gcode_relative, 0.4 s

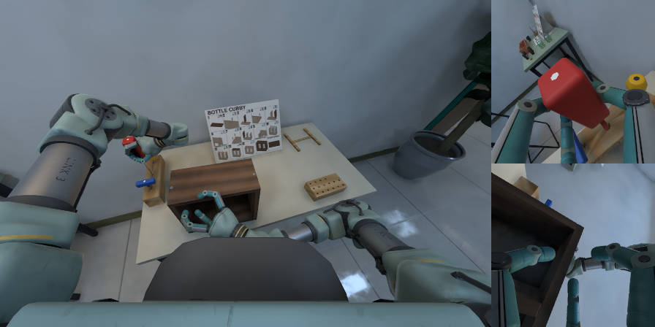R 335 160 260, 52 86 0, 0 0 100, 56, tips 0 -36 137, 31 18 137, -31 18 137. L 588 475 244, -1 92 -40, 100 0 -3, 31, tips 0 35 146, 2 -17 139, -8 -17 141. Base. Head 0 49. Camera 105 2 729, 66 0 -76, 0 -100 0

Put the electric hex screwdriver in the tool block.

T1 G91 G1 X0.0 Y0.0 Z0.0 A0.0 B0.0 C0.0 S56.0
T2 G91 G1 X0.4 Y-0.3 Z-27.0 A0.0 B0.0 C0.0 S16.4
